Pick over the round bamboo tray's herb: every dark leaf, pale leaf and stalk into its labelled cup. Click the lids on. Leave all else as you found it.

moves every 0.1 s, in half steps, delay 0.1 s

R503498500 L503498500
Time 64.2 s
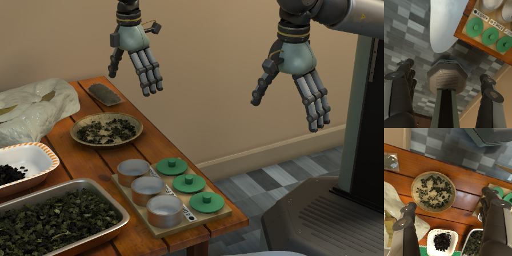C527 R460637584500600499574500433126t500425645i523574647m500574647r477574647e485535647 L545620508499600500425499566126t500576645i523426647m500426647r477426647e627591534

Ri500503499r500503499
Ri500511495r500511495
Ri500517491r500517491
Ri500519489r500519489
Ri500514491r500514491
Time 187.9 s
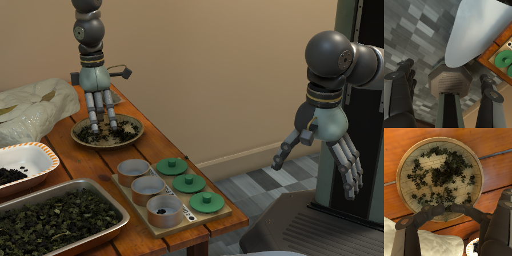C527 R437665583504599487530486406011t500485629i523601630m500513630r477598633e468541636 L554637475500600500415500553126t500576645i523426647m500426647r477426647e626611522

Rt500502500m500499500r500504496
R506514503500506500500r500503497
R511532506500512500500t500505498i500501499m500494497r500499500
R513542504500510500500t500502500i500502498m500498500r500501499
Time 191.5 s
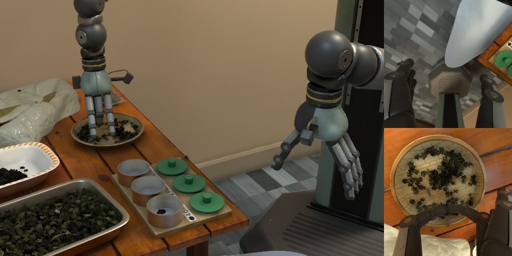C527 R437666584503599486523486404000t500490629i523595635m500507631r477592637e468542636 L554637475500600500415500553126t500576645i523426647m500426647r477426647e626611522

R503492500
Ri500497502
hold
hold
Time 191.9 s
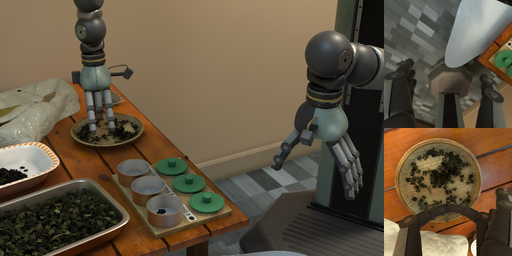C527 R438665584503599486523486404000t500490629i523593637m500507631r477591638e468540637 L554638475500600500415500553126t500576645i523426647m500426647r477426647e626611522

hold
hold
hold
hold
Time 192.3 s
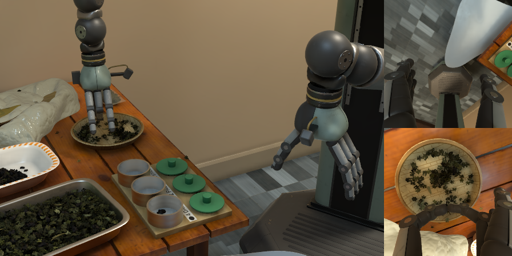C527 R438665584503599486523486404000t500490629i523591638m500507631r477591638e468540637 L554637475500600500415500553126t500576645i523426647m500426647r477426647e626611522

hold
hold
hold
hold
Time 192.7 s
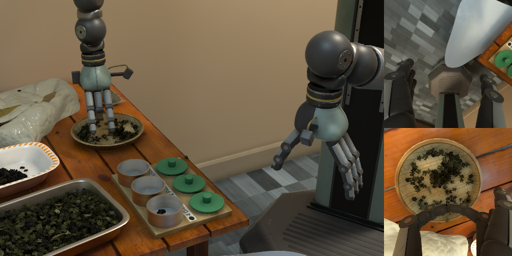C527 R438665584503599486523486404000t500490629i523591638m500507631r477591638e468540637 L554638475500600500415500553126t500576645i523426647m500426647r477426647e626611522

hold
hold
R519492465500502500500
R538486427500504500500
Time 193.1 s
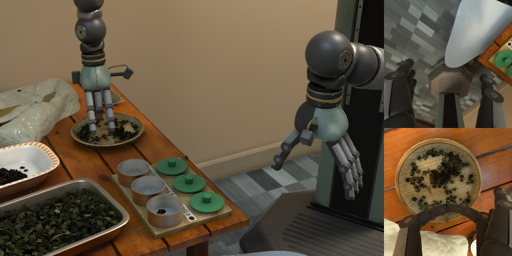C527 R438665584503599487523486404000t500490629i523591638m500507631r477591638e468540637 L554638475500600500415500553126t500576645i523426647m500426647r477426647e626611522

R552484396500506500500
R559488386500506500500
R561492379499506501500
R561498379499506501500e492552435
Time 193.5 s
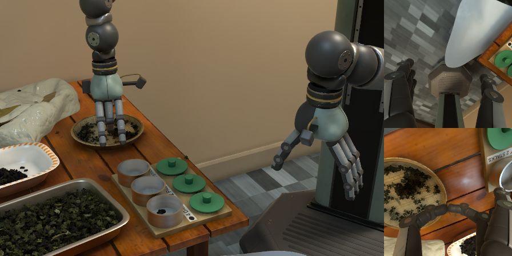C527 R449662561503599486519485403000t500490629i523591638m500507631r477591638e467546631 L554638475500600500415500553126t500576645i523426647m500426647r477426647e626611522

R564502376499506499500e494556419
R561506379499506499500e500558414
R551514400499506501500e505552422
R539518428
